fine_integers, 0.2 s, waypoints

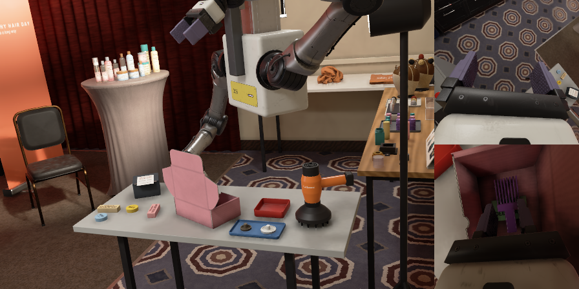R 227 -146 78, -22 63 -74, 94 33 0, 37. L 415 379 753, 82 0 -57, 0 -100 0, 94. Base. Camera 822 1564 830, -35 -89 -28, -91 39 -11
22683,-14614,7772,-14364,-20313,-5556,3698,41471,37863,75251,-27831,-52,-14523,9400,0,0,0

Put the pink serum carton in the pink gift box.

22904,-16451,10157,-14429,-20193,-5598,5491,41467,37873,75261,-27829,-53,-14521,9400,-10,-11,0
